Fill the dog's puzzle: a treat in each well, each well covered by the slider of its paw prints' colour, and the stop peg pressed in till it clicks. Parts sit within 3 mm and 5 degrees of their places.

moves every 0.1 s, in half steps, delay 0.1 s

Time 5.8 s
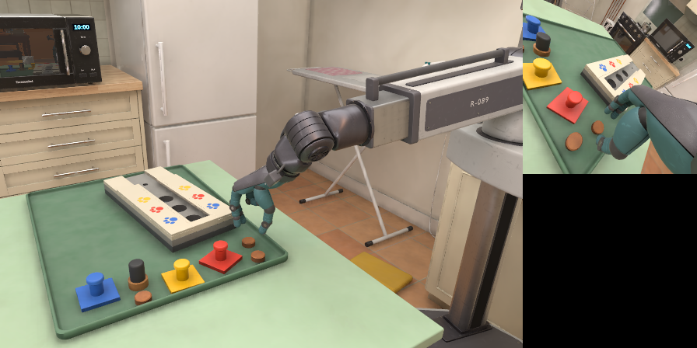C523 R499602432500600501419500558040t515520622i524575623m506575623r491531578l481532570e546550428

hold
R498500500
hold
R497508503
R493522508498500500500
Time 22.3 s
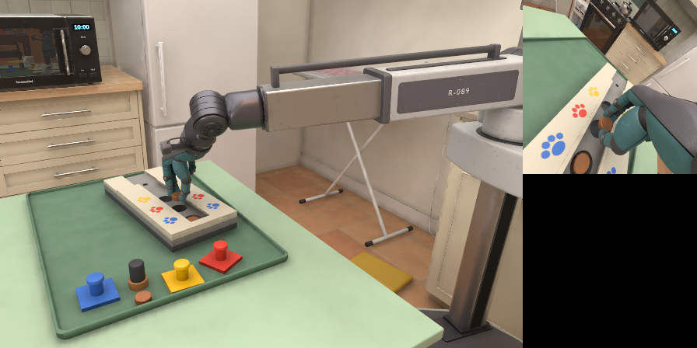C523 R458599458500600500436500577021t515530621i523567623m507567623r492529564l483531556e503547444

R500530500
R500524500
hold
hold
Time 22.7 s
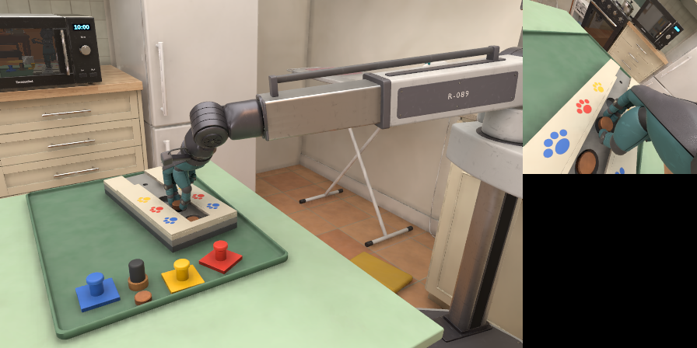C523 R458604458500600500436500577021t515530621i523567623m507567623r492529564l483531556e503552444

hold
Rt501504499i500498500m500498500r500500499l500500501
Rt500499500i500499500m500499500r500500499l499500500
Ri500501500m500501500r499500500l501500500
Rr499500500l501500500
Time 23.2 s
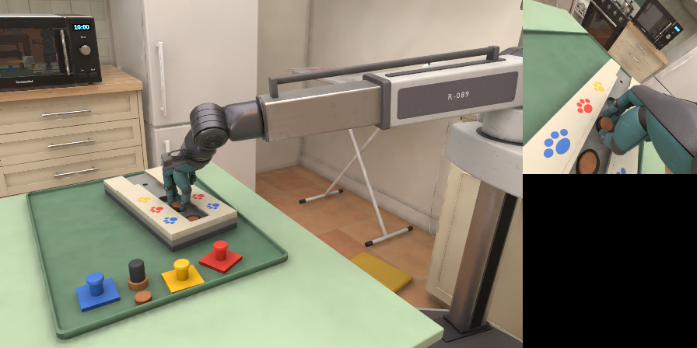C523 R458604458500600500436499577022t516529621i523567623m507567623r492529564l483531556e503552444

Rt500500499i500502500m500502500r500500501l501500500
Rt500499500i500502500m500502500r501500500
Rt500498500i500503500m500503500
Ri500502500m500504500r500500499
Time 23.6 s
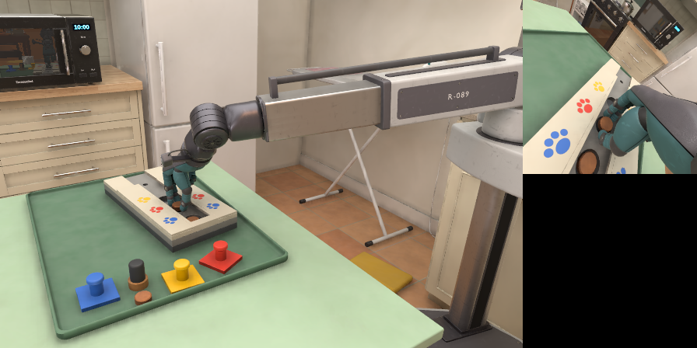C523 R458604458500600500436499577025t515528621i523569624m507568623r492529565l483531556e503552444

Rt500499500
hold
R498496500m500502500
R500482498500498500500t500496500i500505499m500505500r500500503l500500502
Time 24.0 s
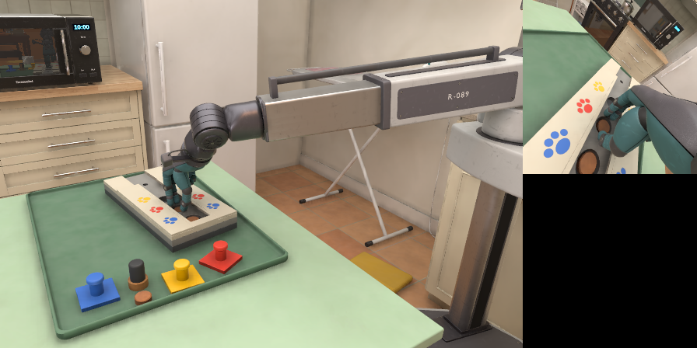C523 R458604458500600500436499577029t515527621i523571624m507571623r492529564l483531556e503552444

R498470492500492500500t500494500m500504500r500499505l500500509
R498468470500480500500r499501509l500500506
R497476447502470500500t500496501i500501500r499501506l500501509
R497488437504464499500m499500500r499501504
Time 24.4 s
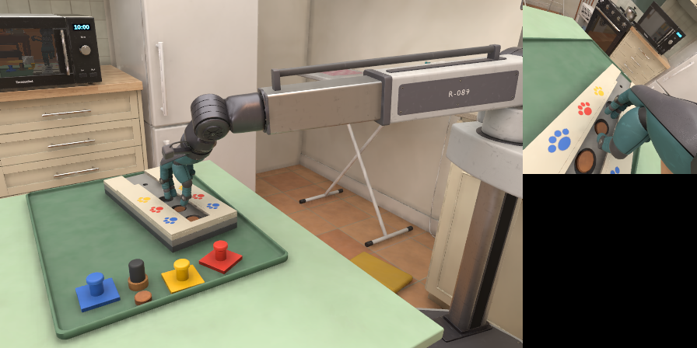C523 R457599455500600500430499572038t515522621i523575623m507576623r492528570l483531562e504548442

R495496431502462500500r500501503l499501505
R497498431502462500500r500501503
R497498431502464500500
R495500431502464500500r500501502l500501502
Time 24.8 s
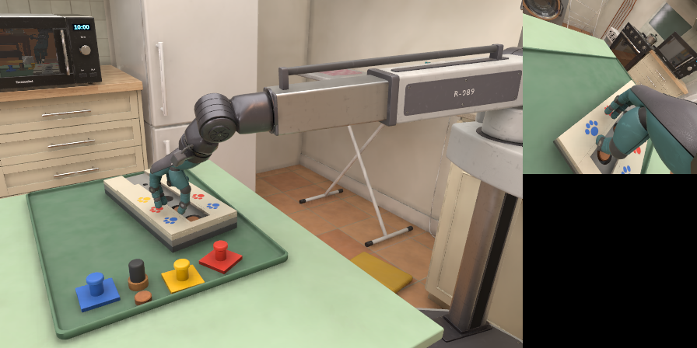C523 R457597440500600503413498549040t515520622i523575623m506576623r492530575l482532567e507546435

R495500429502462500500r500501502l501501503
R497500431502462500500
R497500431502462500500
R495500431502464500500l500500501
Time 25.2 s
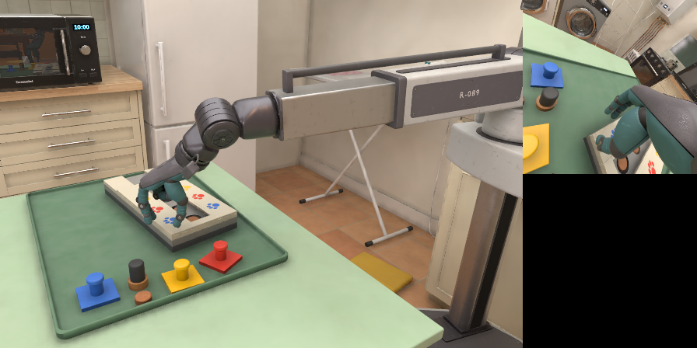C523 R456597425499600506403498523040t515520622i523575623m506576623r492531578l482533570e508546427

R495500431500464500500
R497500431500462498500
R497500431502462498500
R496502433502464500500
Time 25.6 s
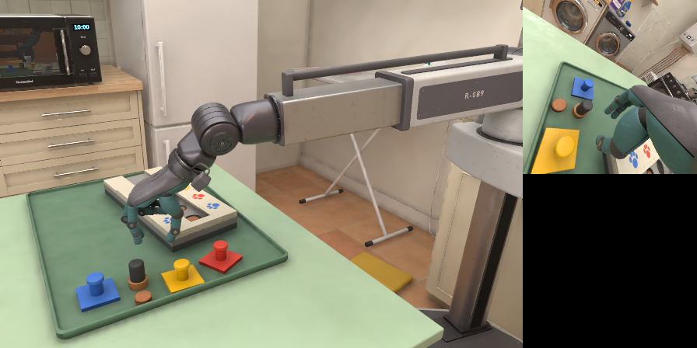C523 R456597409498600507400499494040t515520622i523575623m506576623r492531579l482532570e507546420

R496504435502464500500
R497508441502462500500
R496512446500464500500
R497514460500472500500
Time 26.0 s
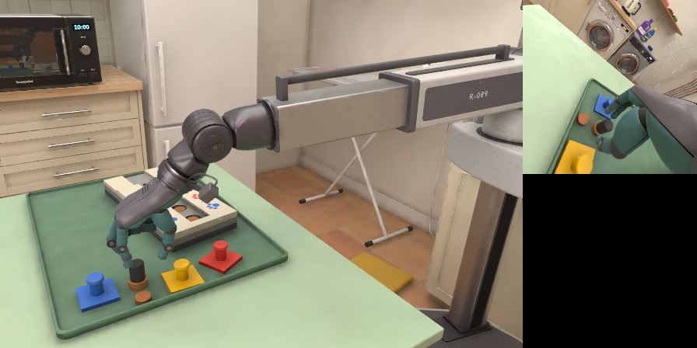C523 R455598395496599509406500466040t515520622i523575623m506576623r492531579l482532570e504547413

R498514474500480500500
R499508488500488498500
hold
hold
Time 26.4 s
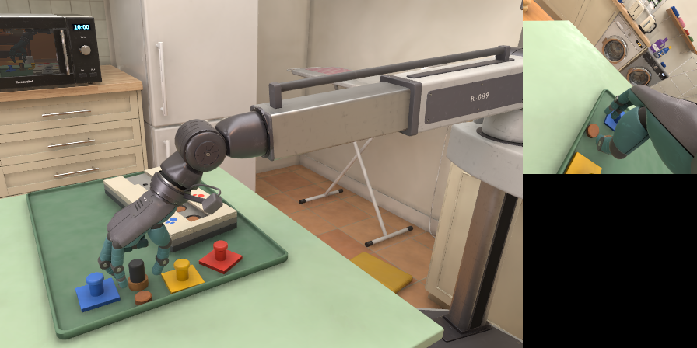C523 R455601388495599509413500451040t515520622i523575623m506576623r492531579l482532570e502549410

hold
hold
R498500502
hold
R498500502
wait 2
R501514504
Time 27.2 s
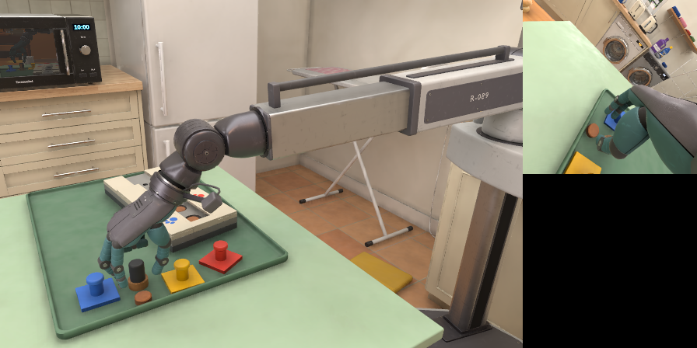C523 R455601388495599509413500451040t515520622i523575623m506576623r492531579l482532570e502549410

R503530505500500502500
R503542505
R501546504
R498540502
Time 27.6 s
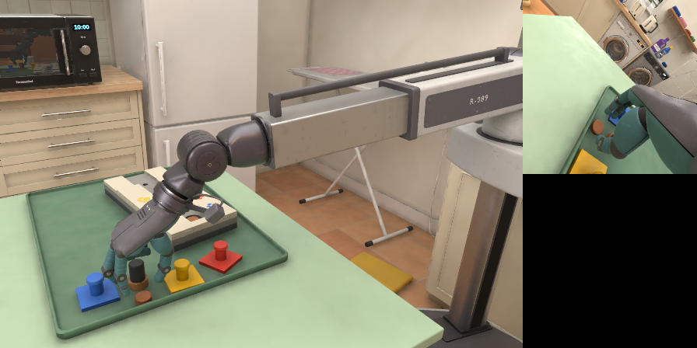C523 R455607389495599509413500451040t515520622i523575623m506576623r492531579l482532570e503554411

R498526500
R500512500
hold
hold
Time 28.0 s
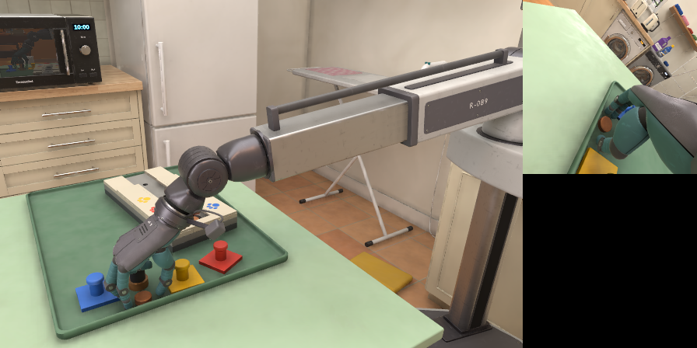C523 R455612389495599509413500451040t515520622i523575623m506576623r492531579l482532570e502559411

R498502500t500501500i500497500m500499500
R498500500t500505500i500494500m500495500
Rt500509500i500491500m500492500
Rt500512500i500489500m500490500
Rt501512500i500491499m500489500
Rt501510499i500494499m500495500
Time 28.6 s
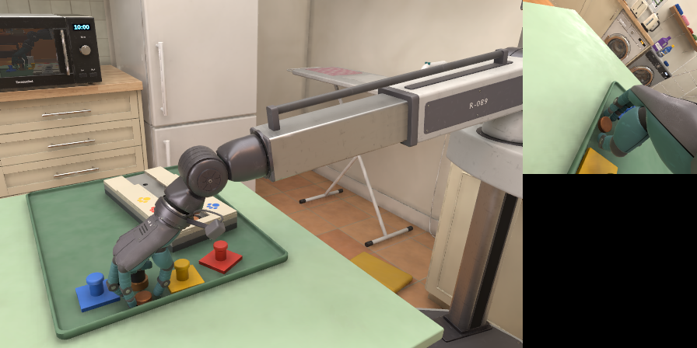C523 R455612389495599509413500451027t514526622i523567623m506568623r492531579l482532570e502559411

Rt501500499i500499500m500495500
Rt501507498i500497500m500499499r500500499
Rt501511496i499495499m500497498r500499496l501499498
Rt502516495i499493498m500496497l501499496
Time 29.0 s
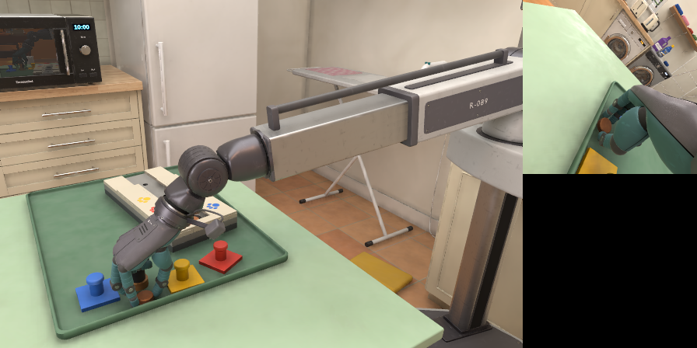C523 R455612389495599509413500451023t514526623i524565623m506563623r492531579l482532570e502559411

R498498502m500495498r500499496l502499496
R498484502500504500500t502514496i499492498r500499496l502499496
R500466502500506500500m500494498r500499496l502500496
R500444502500514500500t502513497r500499496l501499496
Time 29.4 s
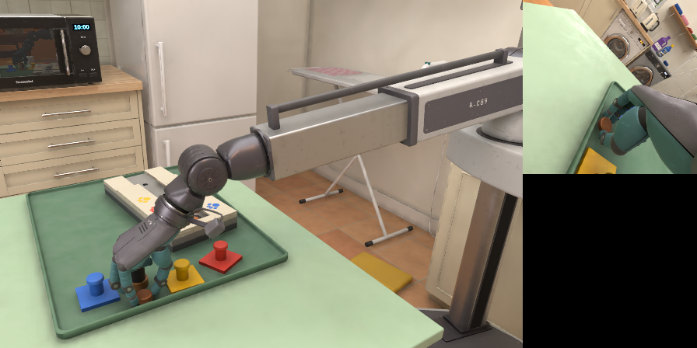C523 R455611389495599510412500452020t514529622i524565623m506564622r492530575l483531566e503558411

R498430509500524500500r500499496l501499496
R495444534500530500500r500499496l500499496
R492468559500532500500
R491486573500534500500t502513496r500499496
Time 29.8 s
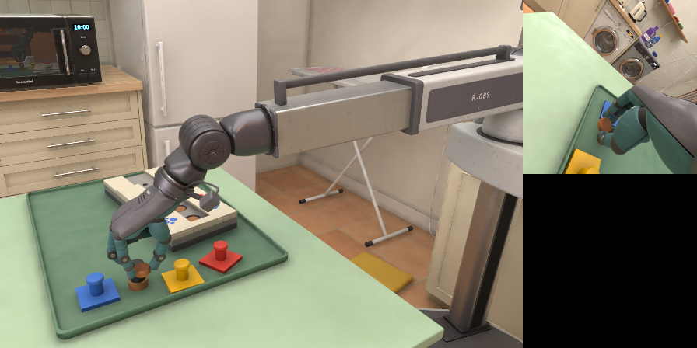C523 R455598392496599510406500467020t514529622i524564623m506564622r492529570l484530561e504547410

R490496578500536500500r500499496l500501498
R491500582502536500500
R492502584502534500500
R491500582500534500500r500500497
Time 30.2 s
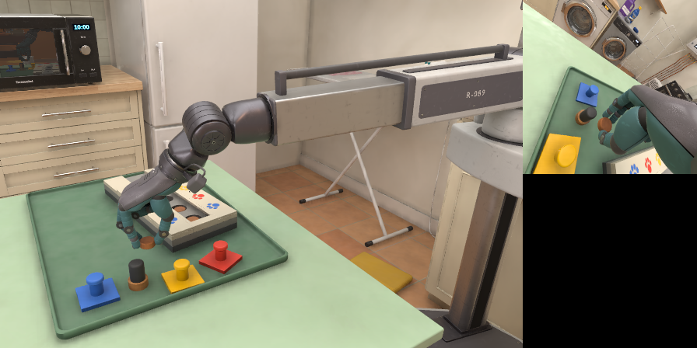C523 R453596409499599510400500493020t515529622i524564623m506564622r492528567l483530558e504545419

R491500582502536500500
R491500580502536500500
R491502582502534500500
R491500582502534500500
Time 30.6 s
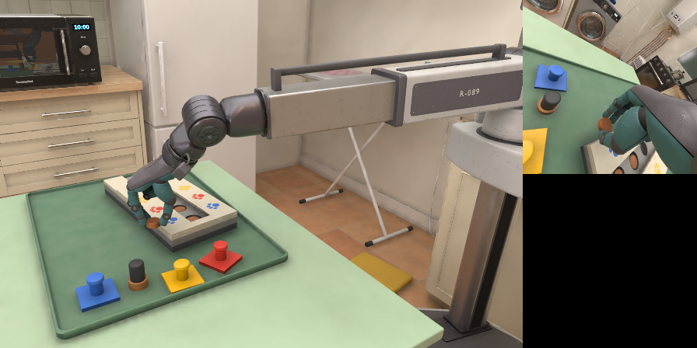C523 R452596427502599510402500520020t515529622i524564623m506564622r492528565l483531557e502545428

R492500584502536500500
R491500582500536500500
R491500582500534500500
R491500580502534500500
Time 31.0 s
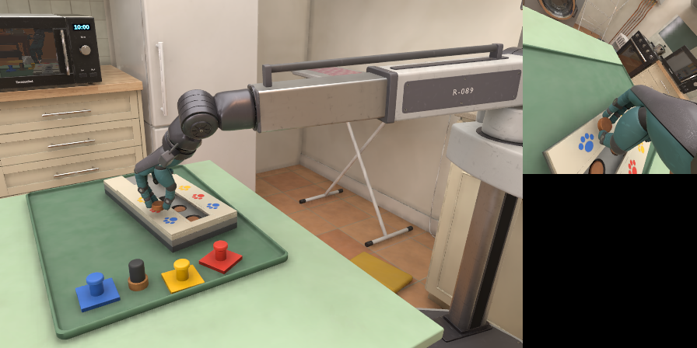C523 R450597445504600509411500545020t515529622i524564623m506564622r492528565l483531557e498545437

R491500580502534500500
R493502579502534500500
R493502571502532500500
R495506550500524498500
